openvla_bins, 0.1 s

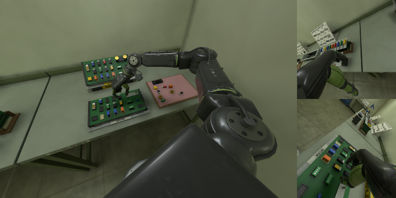R -160 -23 591, -4 65 76, -92 27 -28, 26, tips 14 19 125, 15 76 125, 6 44 74, -9 40 65, -22 39 58. L -552 140 222, 1 63 77, 74 51 -43, 96, tips 15 12 123, 21 -106 124, 4 -106 125, -13 -107 122, -28 -104 102. Base. Head -36 51. Camera 525, 0 -63 -77

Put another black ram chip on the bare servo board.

150 124 131 128 127 126 70 128 128 128 128 128 128 128 128 128 128 128 128 129 128 129 128 128 128 128 128 128 255 128 128 128 128 128 128 128 128 128 128 128 128 128 128 128 128 128 128 128 128
